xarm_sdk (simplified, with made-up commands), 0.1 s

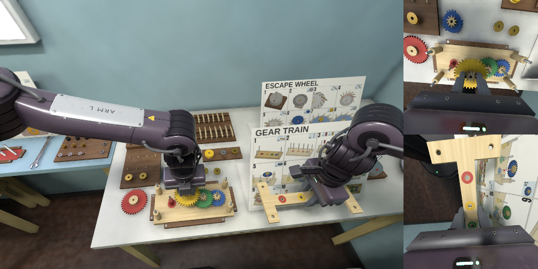R 319 -335 143, -1 0 -100, 100 0 -1, 29. L 385 11 107, 0 0 -100, 0 -100 0, 27. Base. Head -6 49. Camera 133 -11 666, 65 -6 -75, -10 -99 0
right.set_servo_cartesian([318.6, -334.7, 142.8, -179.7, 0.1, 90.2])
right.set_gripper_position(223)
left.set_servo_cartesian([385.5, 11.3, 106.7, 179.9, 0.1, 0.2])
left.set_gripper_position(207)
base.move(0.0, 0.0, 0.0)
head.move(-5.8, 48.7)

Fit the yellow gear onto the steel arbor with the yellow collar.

right.set_servo_cartesian([318.6, -334.0, 143.2, -179.7, 0.1, 90.3])
right.set_gripper_position(148)
left.set_servo_cartesian([385.5, 12.6, 96.8, 179.9, 0.1, 0.4])
left.set_gripper_position(131)
base.move(0.1, 0.1, 0.0)
